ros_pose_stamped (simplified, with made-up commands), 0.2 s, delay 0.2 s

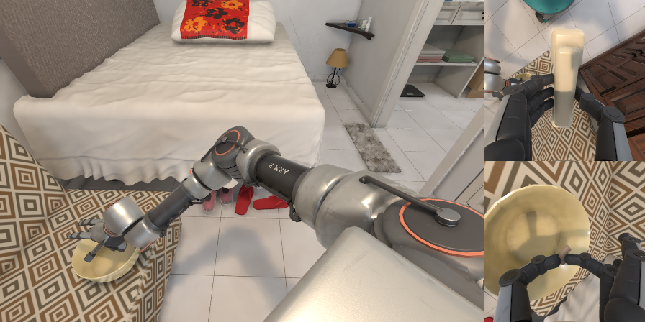R 699 6 111, 48 36 -80, 65 47 60, 4, tips 0 -14 128, 23 87 140, 0 7 131, -23 87 140. L 426 216 502, 0 0 -100, -18 98 0, 28, tips 0 24 145, 23 -23 147, 0 -22 147, -23 -22 146. Base. Camera 113 -57 793, 56 -51 -65, -67 -74 0
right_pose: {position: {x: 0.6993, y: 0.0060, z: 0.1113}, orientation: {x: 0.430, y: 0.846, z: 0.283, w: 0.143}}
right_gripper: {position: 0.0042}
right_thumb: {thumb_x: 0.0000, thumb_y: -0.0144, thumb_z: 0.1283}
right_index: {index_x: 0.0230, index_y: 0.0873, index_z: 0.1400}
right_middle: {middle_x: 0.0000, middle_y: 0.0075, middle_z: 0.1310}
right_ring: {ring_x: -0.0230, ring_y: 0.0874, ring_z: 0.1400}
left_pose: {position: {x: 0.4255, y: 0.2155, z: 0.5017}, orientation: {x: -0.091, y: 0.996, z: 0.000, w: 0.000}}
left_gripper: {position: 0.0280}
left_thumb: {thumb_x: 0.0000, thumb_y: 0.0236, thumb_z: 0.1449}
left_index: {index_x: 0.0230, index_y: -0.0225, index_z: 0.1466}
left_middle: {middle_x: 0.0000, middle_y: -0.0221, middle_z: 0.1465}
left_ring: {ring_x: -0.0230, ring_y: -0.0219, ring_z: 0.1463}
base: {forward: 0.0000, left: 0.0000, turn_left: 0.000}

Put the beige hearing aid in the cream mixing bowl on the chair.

right_pose: {position: {x: 0.6996, y: 0.0072, z: 0.0908}, orientation: {x: 0.430, y: 0.845, z: 0.283, w: 0.143}}
right_gripper: {position: 0.0000}
right_thumb: {thumb_x: 0.0000, thumb_y: -0.0111, thumb_z: 0.1266}
right_index: {index_x: 0.0230, index_y: 0.0875, index_z: 0.1398}
right_middle: {middle_x: 0.0000, middle_y: 0.0022, middle_z: 0.1283}
left_pose: {position: {x: 0.4255, y: 0.2155, z: 0.5021}, orientation: {x: -0.091, y: 0.996, z: 0.000, w: 0.000}}
left_gripper: {position: 0.0134}
left_thumb: {thumb_x: 0.0000, thumb_y: 0.0147, thumb_z: 0.1419}
left_index: {index_x: 0.0230, index_y: -0.0186, index_z: 0.1455}
left_middle: {middle_x: 0.0000, middle_y: -0.0173, middle_z: 0.1454}
left_ring: {ring_x: -0.0230, ring_y: -0.0187, ring_z: 0.1455}
